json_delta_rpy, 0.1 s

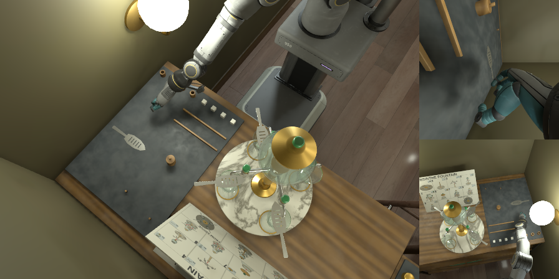R 599 -311 62, 1 -58 -81, 100 3 0, 30, tips 13 10 91, 13 69 92, 5 37 62. Base. Camera 892 152 1044, -27 -21 -94, -61 80 0

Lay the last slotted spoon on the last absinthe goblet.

{"arm": {"position": {"x": -0.6, "y": 0.0, "z": 0.3}}, "base": {"forward": 11.6, "left": 1.1, "turn_left": 0.0}}
